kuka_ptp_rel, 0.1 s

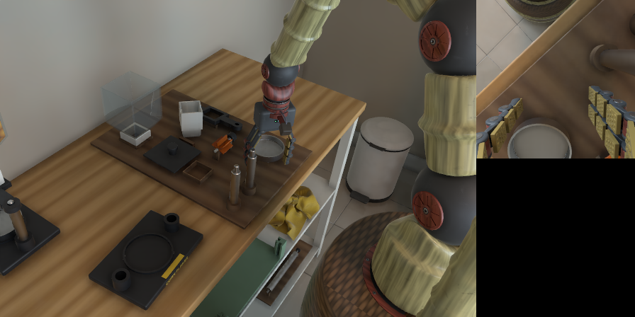R joints 24 24 37 94 0 26 7, 508 -212 868, -1 0 -100, 51 86 0, 90. Torso joints 295. Camera -21 565 1674, 48 -59 -65, -74 -67 6

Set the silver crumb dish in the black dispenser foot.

PTP_REL {A1 0.65, A2 1.38, A3 -0.80, A4 -1.87, A5 -0.01, A6 1.29, A7 -0.64}
GRIP(123.3)
